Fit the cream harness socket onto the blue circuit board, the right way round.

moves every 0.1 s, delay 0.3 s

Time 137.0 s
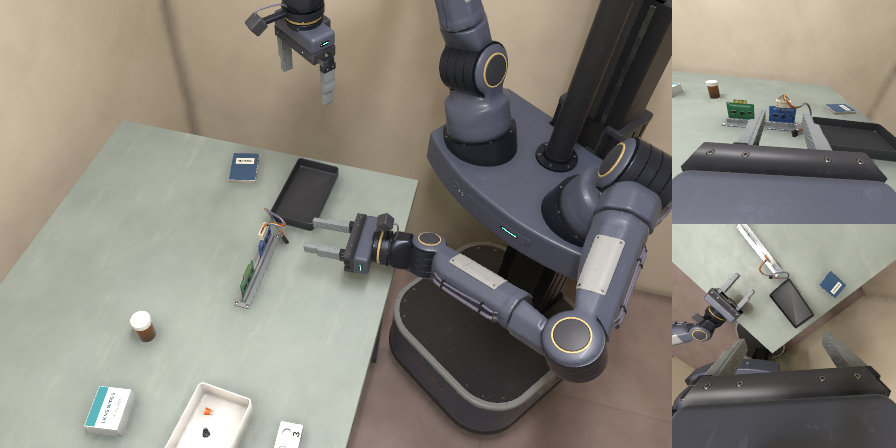C551 R489679476500600500437500578110e544621532 L489742440403507525525500597052e597721369

hold
hold
hold
hold
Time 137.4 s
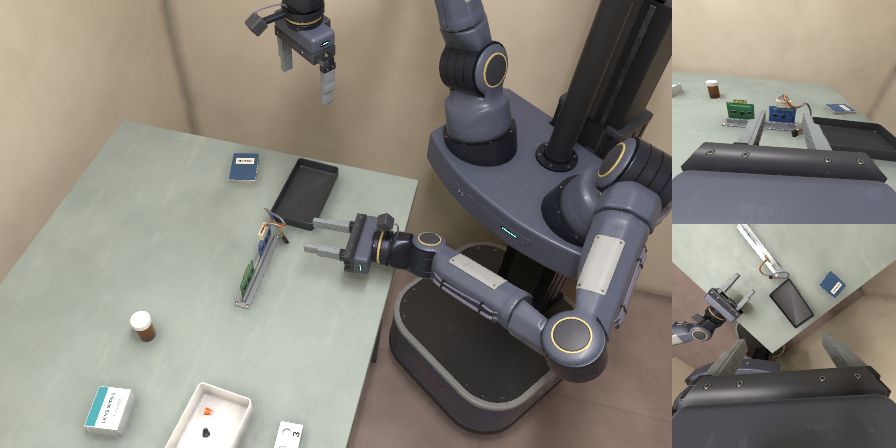C551 R489679476500600500437500578110e544621532 L489742440403507525525500597052e597721369

done
